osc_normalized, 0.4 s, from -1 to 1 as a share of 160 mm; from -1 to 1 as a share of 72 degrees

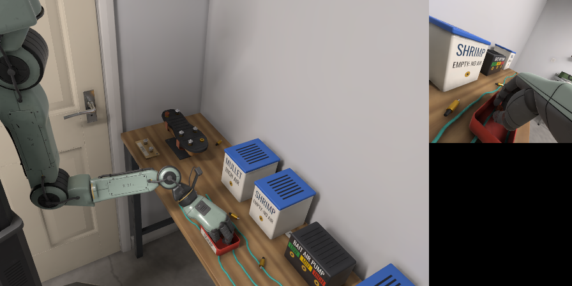R 396 -410 26, 23 -30 -93, -13 -95 27, 11, tips 19 42 148, 31 71 150, 8 73 150, -14 51 67. Base. Camera -297 -788 1014, 66 43 -62, 60 -79 9

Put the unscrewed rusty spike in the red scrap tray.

[0.000, 0.000, 0.000, 0.000, 0.000, 0.000, 0.53, 0.001, -0.066, 0.003, -0.003, 0.065, 0.005, 0.000, 0.055, 0.000, 0.000, -0.013, 0.032, 0.000, 0.000, 0.000]
